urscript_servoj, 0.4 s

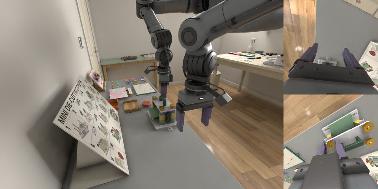R joints 93 12 -125 110 -56 -9 22, 356 -57 117, 0 0 -100, 31 95 0, 33. L joints 88 51 -114 118 -68 -13 65, 374 251 146, 0 0 -100, 100 0 0, 83. Torso joints 602. Base. Camera 606 572 439, -18 -89 -42, -97 23 -7
servoj([1.6157, 0.2114, -2.1803, 1.9148, -0.9849, -0.1503, 0.3860]) # right
rq_move(164) # right
servoj([1.5309, 0.8941, -1.9872, 2.0665, -1.1849, -0.2286, 1.1293]) # left
rq_move(29) # left
set_torso([0.602])
set_base([0.000, 0.000, 0.0000])

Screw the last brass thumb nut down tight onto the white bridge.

servoj([1.6474, 0.1961, -2.2137, 1.9245, -0.9507, -0.1330, -0.4937]) # right
servoj([1.5330, 0.8945, -1.9864, 2.0694, -1.1873, -0.2271, 1.1321]) # left
set_torso([0.601])
